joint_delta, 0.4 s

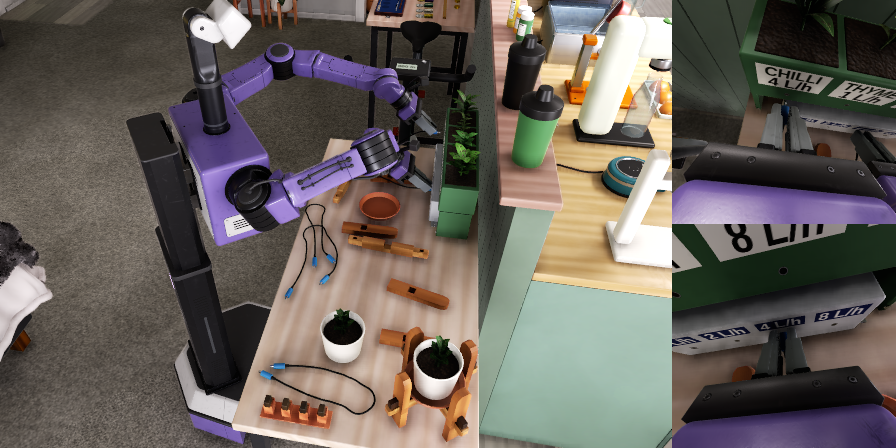R joints 115 16 50 97 36 92 95, 609 -150 45, 62 -46 -64, -60 -80 0, 11. L joints 102 19 75 69 81 44 6, 714 -1 130, 59 -44 -68, -60 -80 0, 11. Torso joints 690. Base. Camera -196 -1201 1086, 32 66 -68, 90 -44 -1

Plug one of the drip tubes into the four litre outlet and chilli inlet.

R499503493494491498503489 L501498500499499501501489 B500500500
